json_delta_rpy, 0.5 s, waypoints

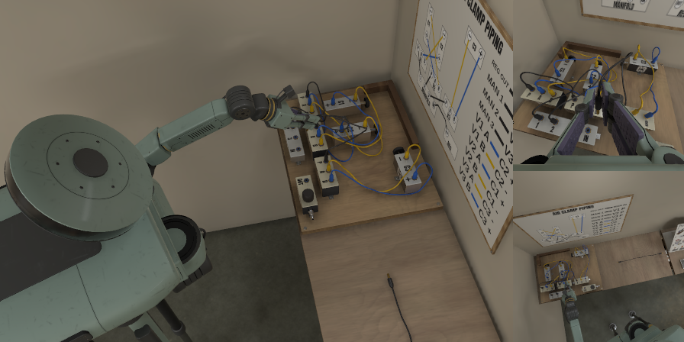R 724 257 192, 76 -11 -64, -11 -99 4, 11. Base. Camera 244 -646 1326, 19 58 -80, 88 -45 -12

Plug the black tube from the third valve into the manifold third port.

{"arm": {"position": {"x": -6.3, "y": 69.1, "z": -69.9}, "rotation": {"roll": -1.1, "pitch": -8.3, "yaw": -12.3}, "grip": 0.00}, "base": {"forward": -0.1, "left": 0.1, "turn_left": 0.0}}
